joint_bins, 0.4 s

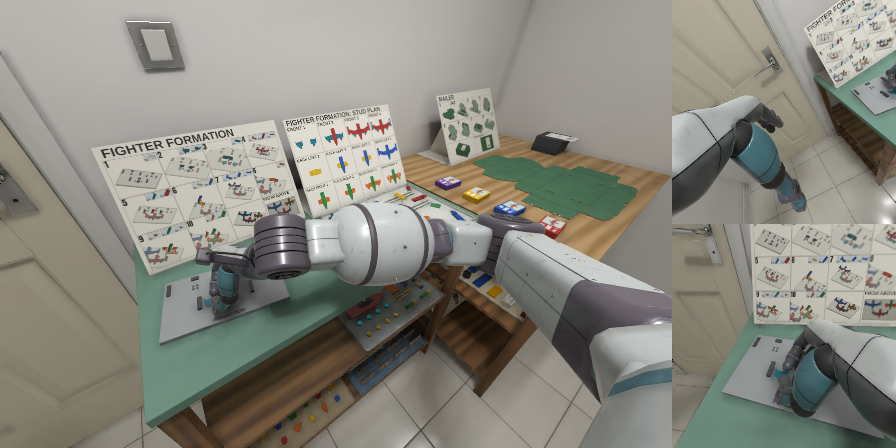R joints 92 49 -65 131 38 -72 97, 663 -25 18, 5 52 -85, 99 -16 -4, 1, tips 24 43 134, 27 73 136, 9 56 79. L joints 120 86 -54 137 82 -87 51, 541 346 244, 0 0 -100, -100 0 0, 119, tips 22 14 152, 30 -130 154, 6 -130 154. Torso joints 284. Base. Head -34 36. Camera 250 -48 449, 68 -45 -58, -55 -83 0

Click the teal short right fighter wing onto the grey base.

126 128 128 127 128 130 126 0 128 128 128 128 128 128 128 128 128 128 128 128 128 128 128 128 255 128 128 128 128 128 128 128 128 128 128 128 128 128 128 128
